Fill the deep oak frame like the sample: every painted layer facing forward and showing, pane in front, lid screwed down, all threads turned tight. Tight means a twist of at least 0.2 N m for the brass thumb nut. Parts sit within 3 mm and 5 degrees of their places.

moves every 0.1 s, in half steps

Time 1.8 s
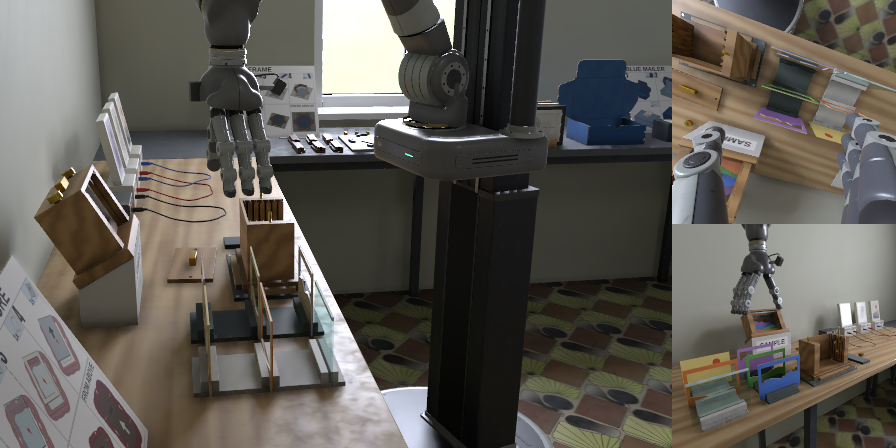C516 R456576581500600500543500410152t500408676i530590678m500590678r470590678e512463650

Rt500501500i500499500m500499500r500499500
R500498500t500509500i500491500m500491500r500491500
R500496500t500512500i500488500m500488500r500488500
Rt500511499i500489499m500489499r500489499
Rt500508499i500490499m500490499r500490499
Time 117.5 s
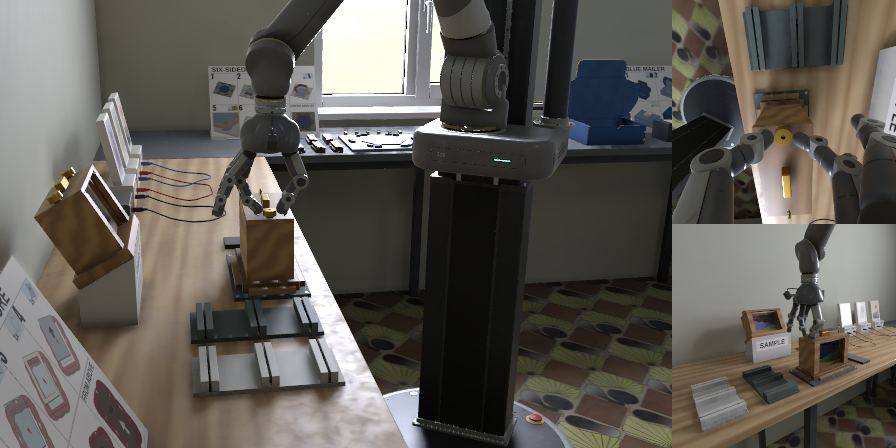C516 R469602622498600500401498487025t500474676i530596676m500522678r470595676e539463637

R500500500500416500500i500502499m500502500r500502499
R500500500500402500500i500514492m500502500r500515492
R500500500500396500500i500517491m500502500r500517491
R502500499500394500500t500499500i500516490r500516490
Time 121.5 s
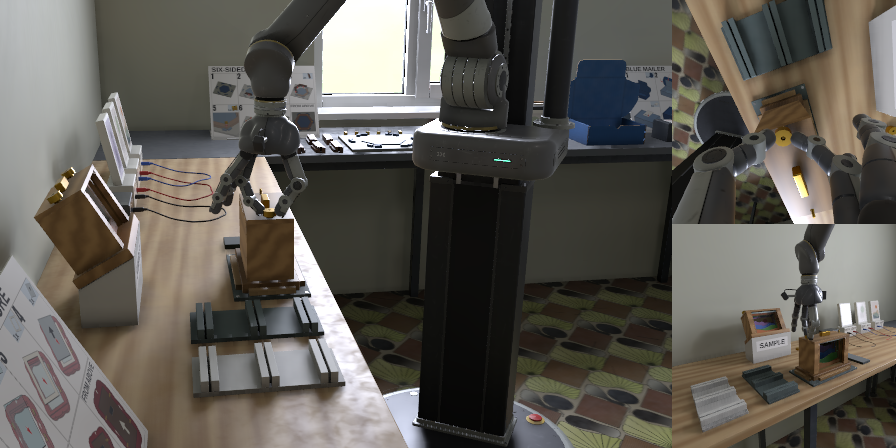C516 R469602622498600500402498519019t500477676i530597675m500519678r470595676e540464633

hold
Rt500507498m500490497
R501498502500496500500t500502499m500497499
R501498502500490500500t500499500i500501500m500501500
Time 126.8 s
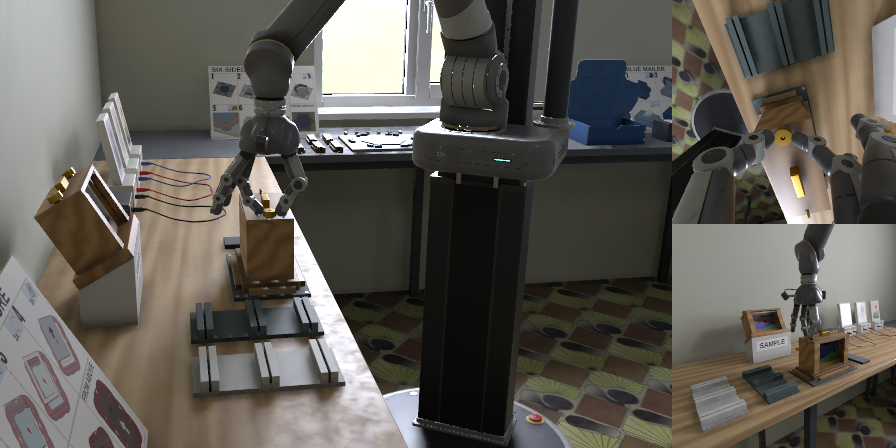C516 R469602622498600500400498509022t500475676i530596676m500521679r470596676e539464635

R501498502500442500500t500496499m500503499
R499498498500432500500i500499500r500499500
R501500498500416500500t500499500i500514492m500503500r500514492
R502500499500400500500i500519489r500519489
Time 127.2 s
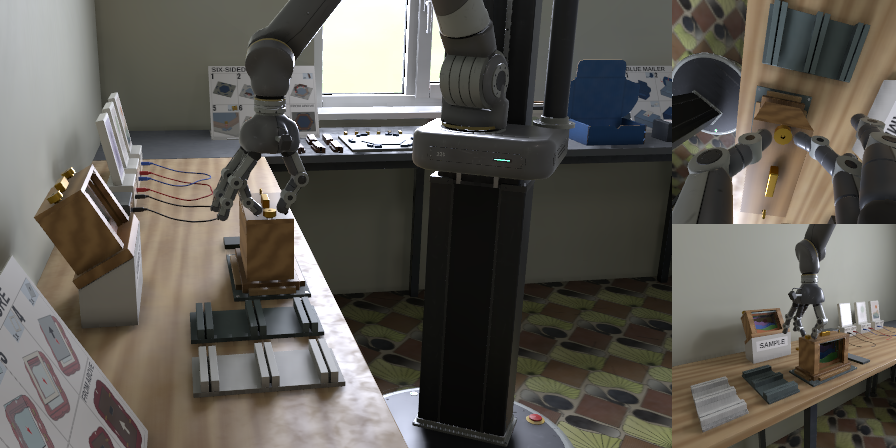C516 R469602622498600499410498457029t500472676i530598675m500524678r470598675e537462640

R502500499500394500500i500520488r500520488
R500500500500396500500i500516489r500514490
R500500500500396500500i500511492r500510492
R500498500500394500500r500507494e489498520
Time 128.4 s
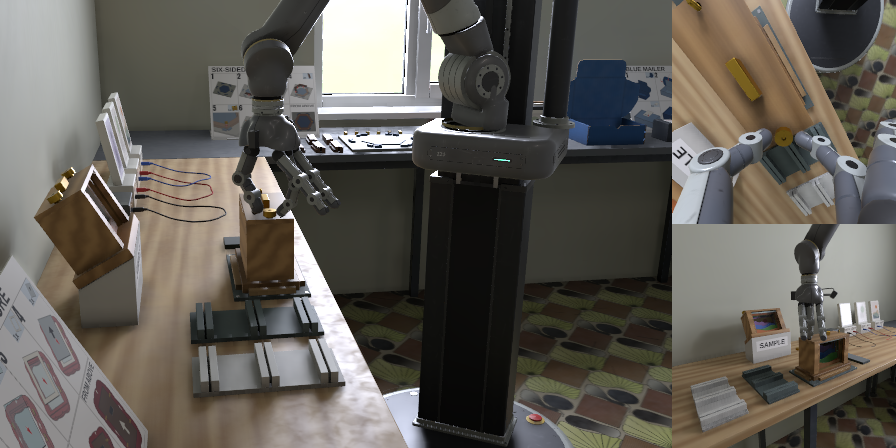C516 R469602622501600499593498463030t500472676i530622660m500525678r470624657e528461655

hold
hold
R500502500t500504500i500503497m500496500
Rt500505500m500495500
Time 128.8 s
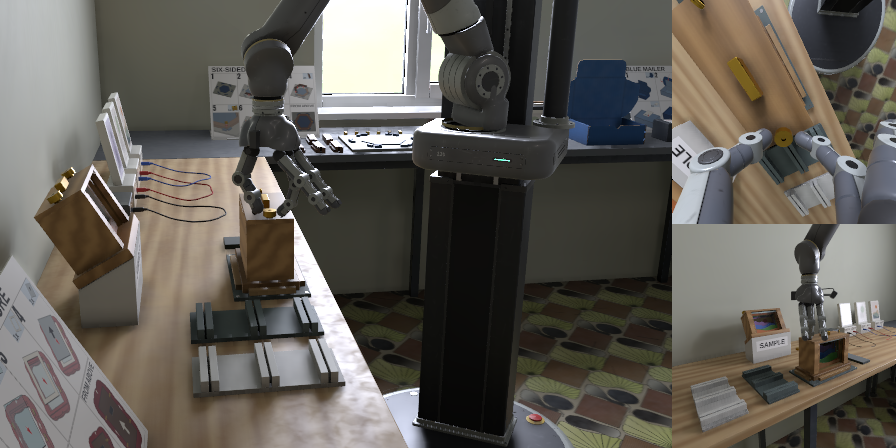C516 R469602622501600499593498463028t500473676i530622660m500524678r470624657e528461655

R502500499500502500500t500505500m500495500
R500500500500508500500t500502500m500495500
R500500500500526500500t500503499i500503497m500496499r500499501
R499500498500544500500t500506498i500500499m500491497r500495505
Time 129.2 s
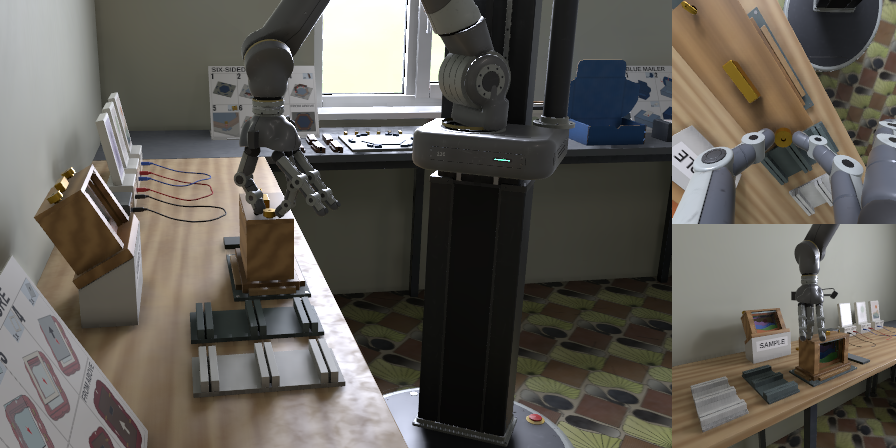C516 R469602622501600499589498454022t500475676i530621661m500521679r470624657e529461655

R499500498500558500500t500510496i500496503m500486494r500493506
R500500500500566500500i500494505r500493506
R500500500500578500500t500510497i500495504m500486495r500492506
R500498500500590500500i500496503r500492506
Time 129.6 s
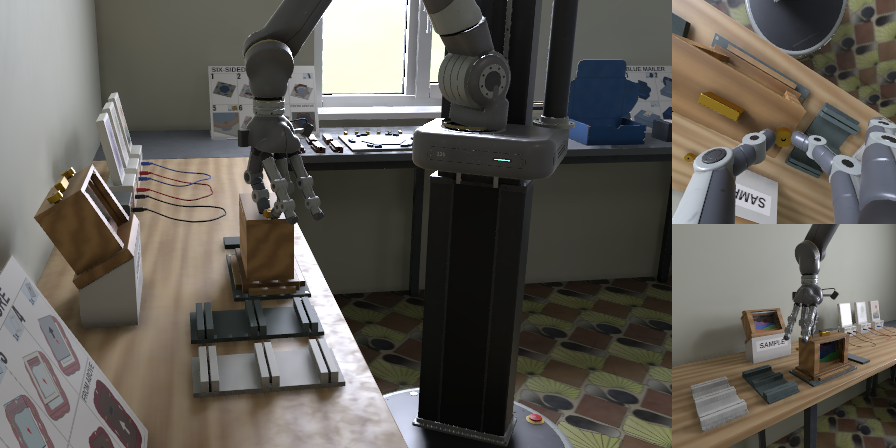C516 R469603622501600498555498416019t500477675i530613667m500520678r470617664e530461652

R500498500500596500500i500496502r500492506
R500500500500596500500i500497502r500492505
R498500501500596500500i500498501r500492505
R498498501500598500500i500495503
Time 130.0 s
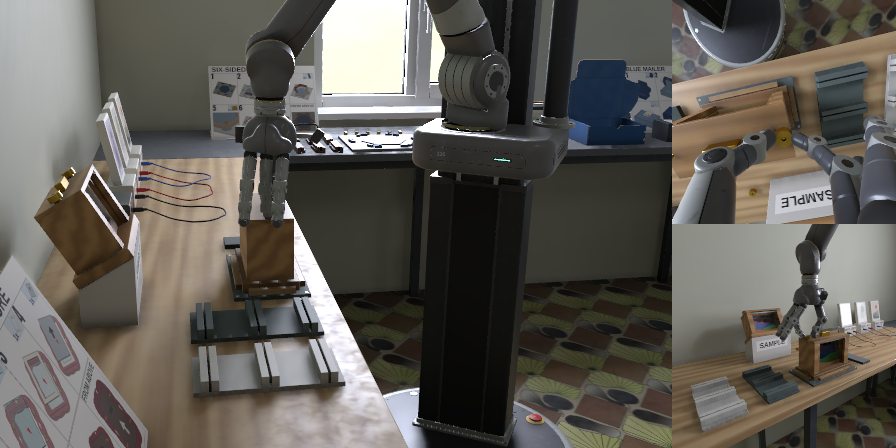C516 R469603622500600498493498400019t500478676i530609670m500520678r470607670e533461647

R498498501500598500500i500496503r500494503
R498500501500596500500i500496503
R499500502500596500500i500498501r500496502e518506468
R499498502500590500500i500502498r500496502
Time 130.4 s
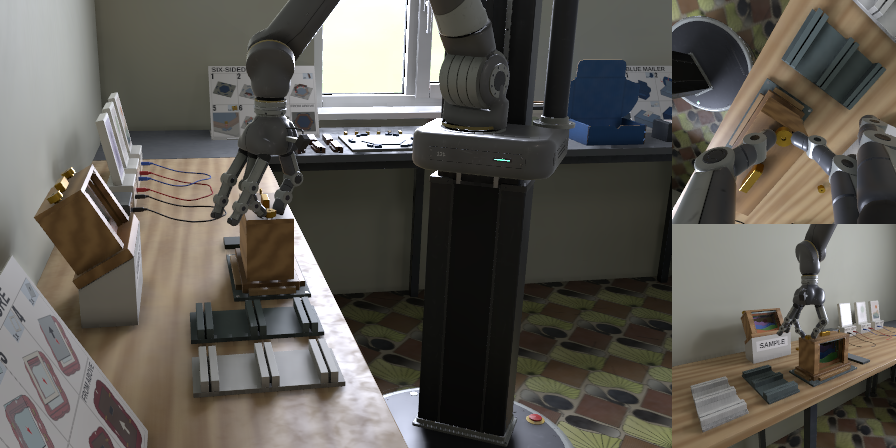C516 R469603622499600499426498432019t500478676i530605672m500520678r470601674e536462641

R499498502500554500500
hold
R499500502500502500500r500497501
hold
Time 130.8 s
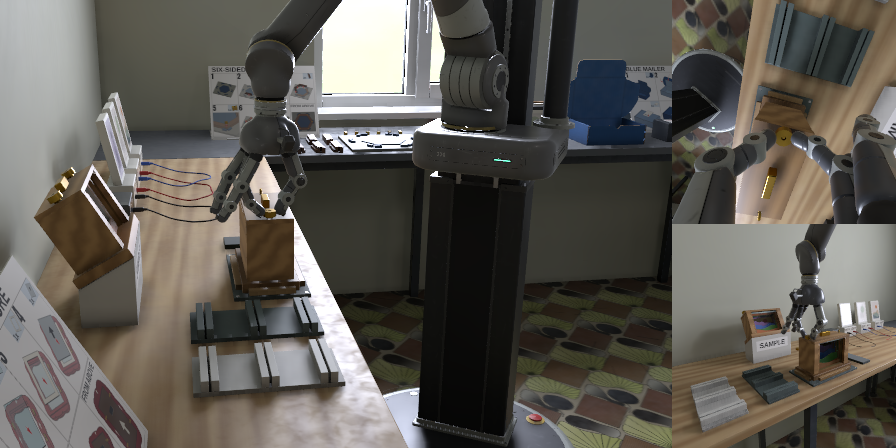C516 R469603622499600499408498461019t500478676i530601674m500520678r470597676e538463639

hold
R499498502t500507498i500505497m500489496
R499496502501496502500t500502499i500502499m500496499
Rt500499500i500501500m500501500r500501500
R501498502500492500500t500498500i500499500m500502500
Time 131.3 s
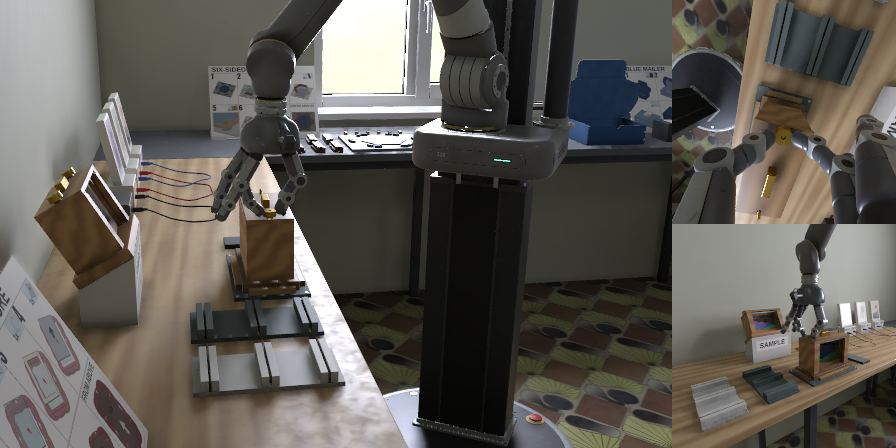C516 R469602622498600499408498461021t500476676i530602674m500520678r470595676e538463639

R500498500500472500500t500497500m500503500
R499500498500452500500t500497500m500503500
R502500499500430500500i500505497m500503500r500505497
R502500499500410500500i500509495r500510494
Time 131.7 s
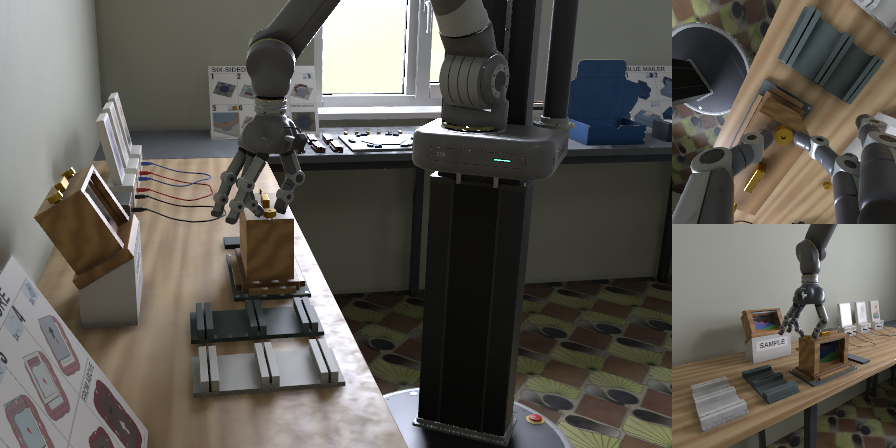C516 R469602622498600499427498431027t500473676i530602674m500524678r470597676e536462642

R500500500500400500500i500514491r500517490
R500500500500396500500t500499500i500513491m500501500r500516490
R502500499500392500500i500508494r500515490
R502500499500392500500i500506495r500512491
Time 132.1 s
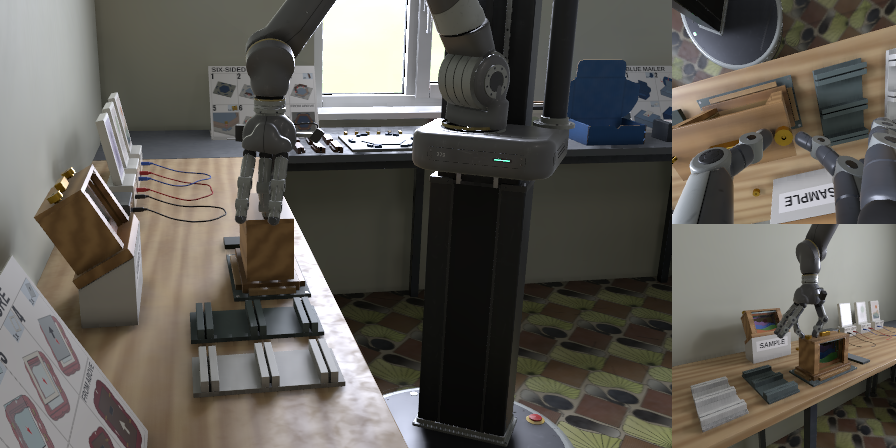C516 R469602622500600498499498400029t500472676i530617664m500525678r470616664e533461648

R500500500500392500500i500505495
R500502500500392500500i500505496r500504496
R501502502500394500500
R501502502500402500500r500502498
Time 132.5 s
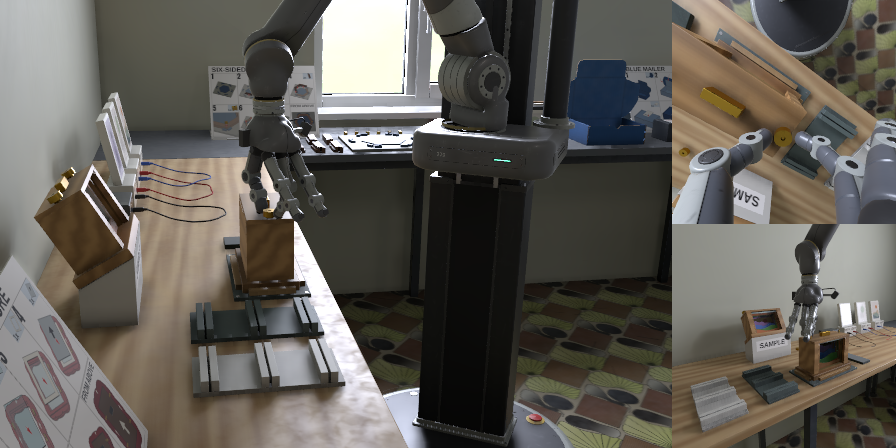C516 R469602622501600498567498425030t500472676i530618662m500525678r470622659e530461654

R500500500500440500500i500505496r500505496
R500500500500480500500i500504496
Rr500502498
hold
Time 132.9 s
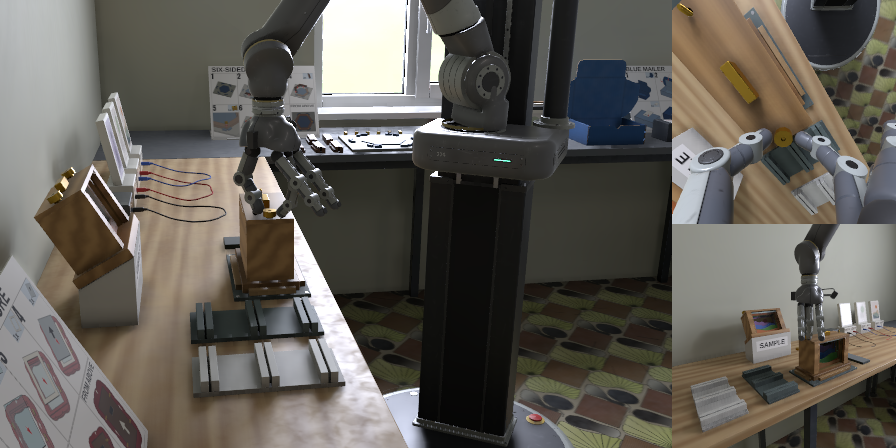C516 R469602622502600499589498455030t500472676i530624658m500525678r470625657e528462655

Rt500505500m500496500
Rt500506500m500495500
R500502500m500495500
Rt500501500m500495500
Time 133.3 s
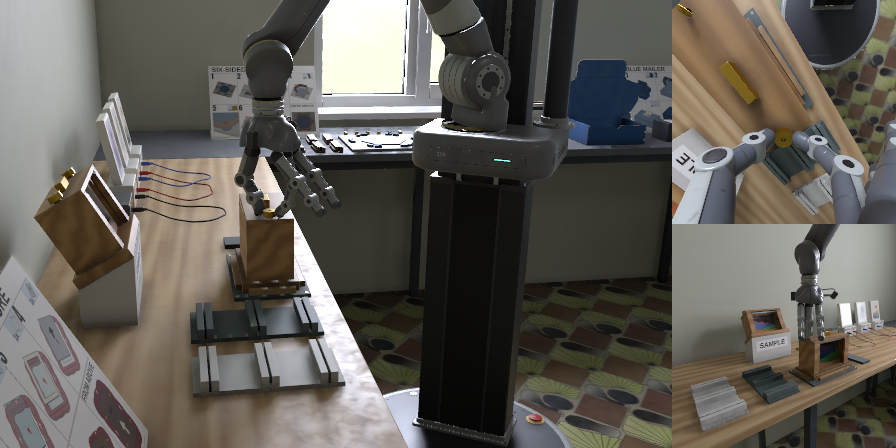C516 R469603622502600499589498455022t500476676i530625657m500521678r470624657e528462655

Rt500504498i500500501m500495498
R499500498500502500500t500512495i500495505m500483493r500495504
R499500498500506500500t500519493i500493506m500474488r500493506
R500500500500514500500t500520492i500491508m500472487r500492506
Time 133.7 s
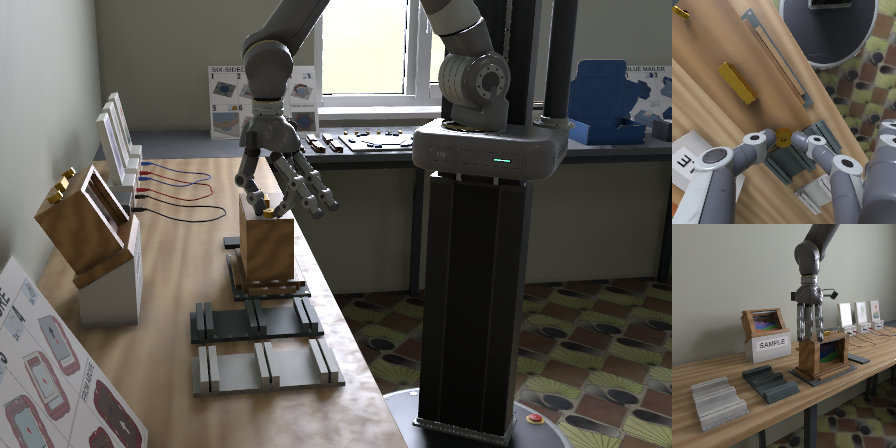C516 R469603622502600499587498451018t500478675i530619662m500519677r470619661e528462655

R500500500500526500500t500520492i500492506m500471487r500492506
R500500500500544500500i500492506r500492506
R499500498500560500500i500492506r500492505
R499500498500572500500i500492505r500492505
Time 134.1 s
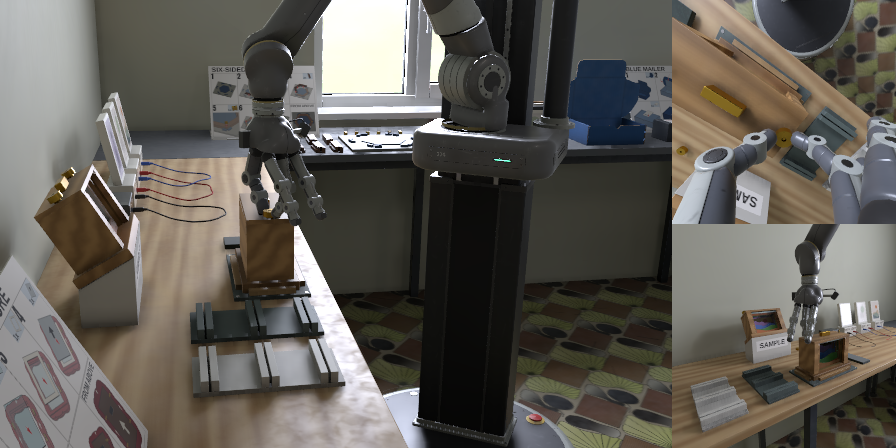C516 R469603622501600498568498427018t500478675i530611668m500519677r470611668e529462653

R499500498500576500500m500472487r500492505
R499500498500578500500i500498501r500492505
R499500498500580500500i500495502r500492505
R499500498500574500500i500494503r500493504
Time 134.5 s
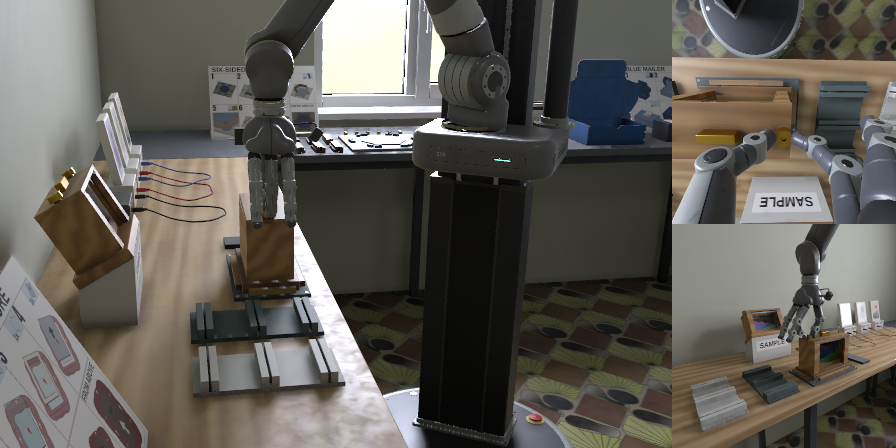C516 R469603622500600498509498400018t500478675i530603672m500519677r470600674e532462649

R500500500500568500500e512500476
R500500500500566500500i500494503r500498501
R500500500500562500500
R500500500500538500500
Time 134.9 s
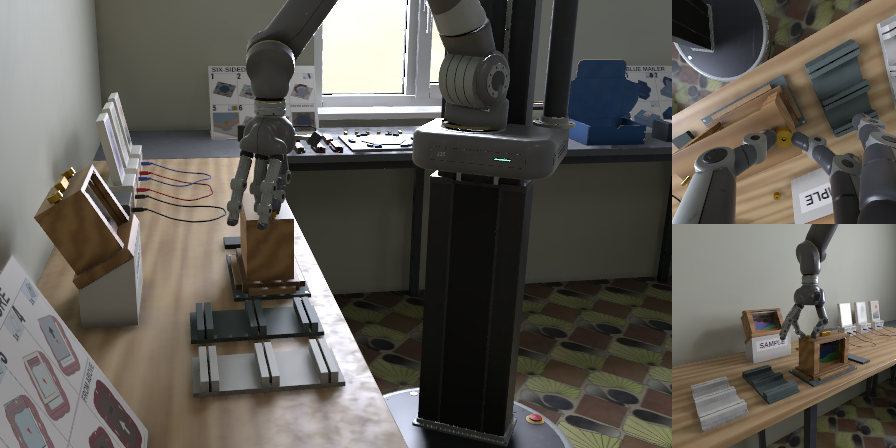C516 R469603622499600498467498406018t500478675i530597675m500520677r470597676e534462645

R498500501500514500500i500497501r500499500
hold
hold
Rt500510496m500484494
R498498501t500499500i500501500m500499500
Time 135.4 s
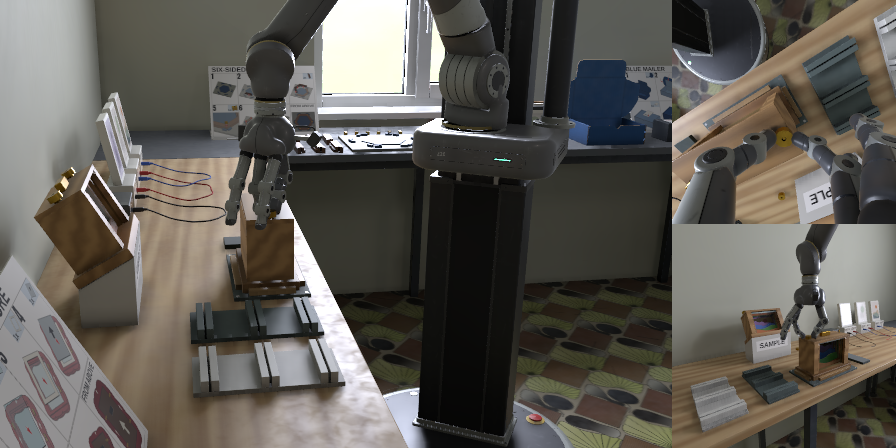C516 R469603622499600498462498408019t500478675i530594676m500520678r470596676e534462645

R498490501t500499500m500501500
R499482502t500498500m500502500
R500470506500506500500t500497500m500503500
R498464513500516500500t500492500i500508496m500508500r500508496
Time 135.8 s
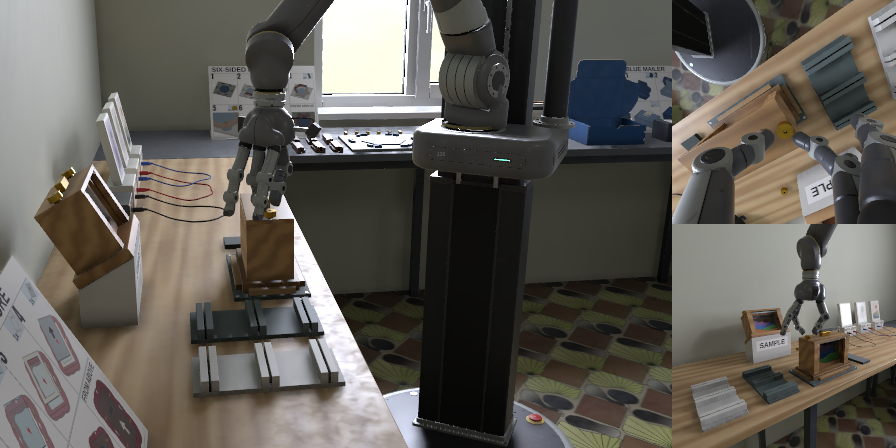C516 R469599622499600498460498409024t500475676i530595676m500523678r470596676e536460646

R495472526502536499500t500484500i500517491m500516500r500518490
R491484540502556499500t500485500i500517490m500515500r500519489
R488492547500568500500i500514491m500510500r500516489
R488494551500570500500i500507495r500510492
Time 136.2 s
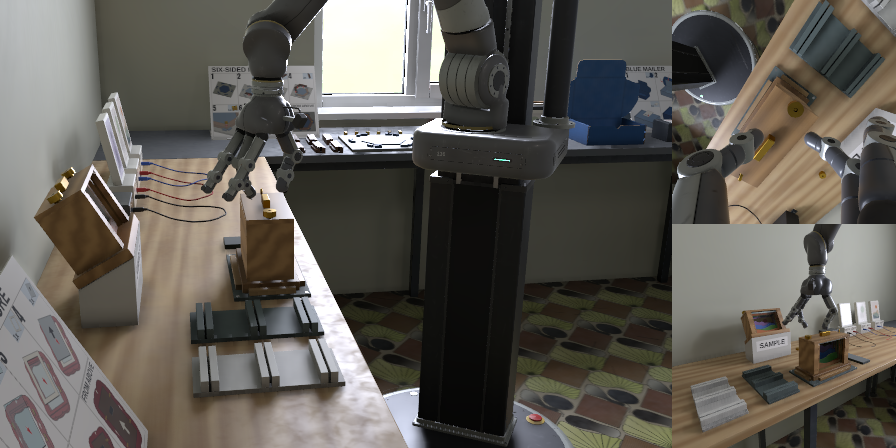C516 R467594632498600499423498436056t500460676i530613667m500539678r470618663e539458648

R485492550500570500500i500508494
R483492549500570500500r500505496
R480494547500570500500i500506495
R475496545500570500500i500505496r500505496
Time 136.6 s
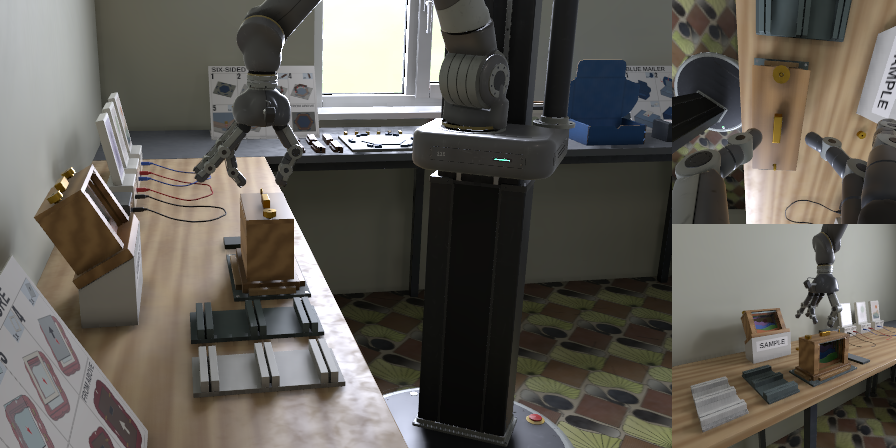C516 R462593643498600499401498486057t500458676i530621661m500539678r470621660e539459648

R469496538500568500500i500505496r500505496
R466496535502568499500r500503497
R465498531502570499500
R462498527500570500500r500502498
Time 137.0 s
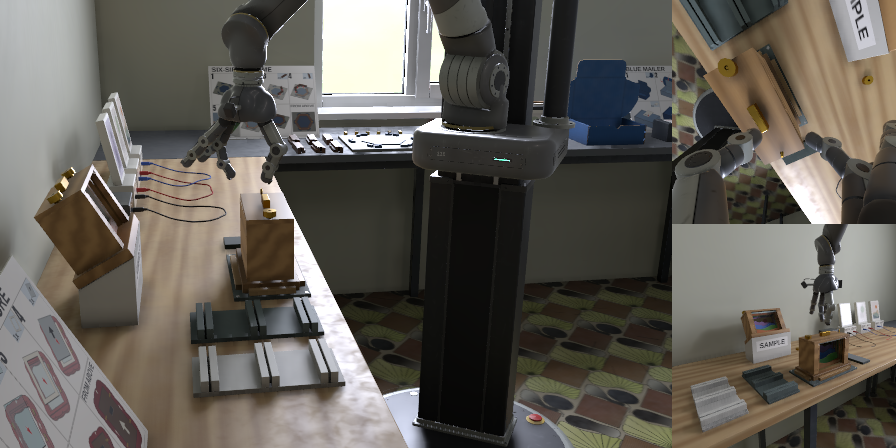C516 R455592650498600501408498539058t500458676i530624658m500539678r470622660e535462644

R457498525500568500500i500501499
R455500523500568500500r500504496
R452502520500570500500
R449500519501570502500
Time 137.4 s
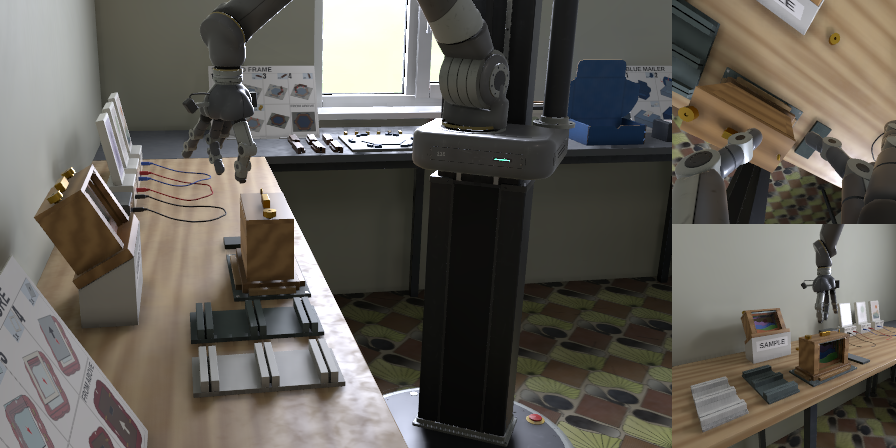C516 R444592655500600501442499581058t500458676i530625657m500539678r470622659e527468638

R449500519501568502500r500504496
R451500518501568502500
R450500521500570500500
R449500519500570500500
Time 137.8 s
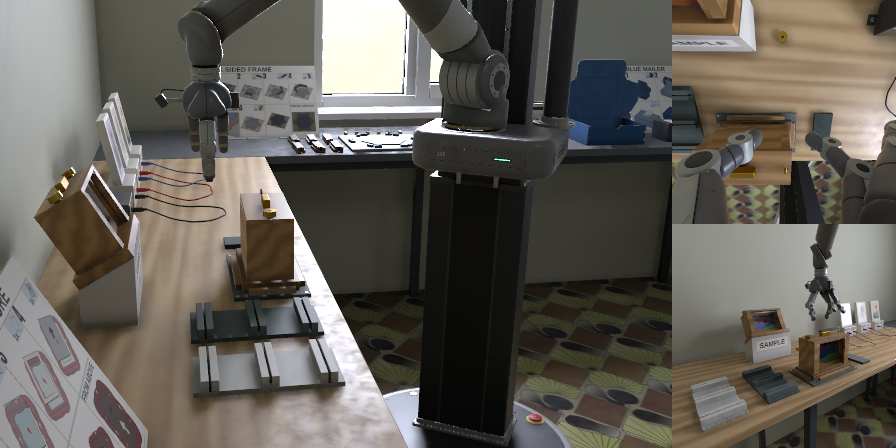C516 R433592659501600502493498600058t500458676i530625657m500539678r470622659e518477632

R451504516501568502500
R454506513501568502500
R455510511501570502500
R455514511501570502500
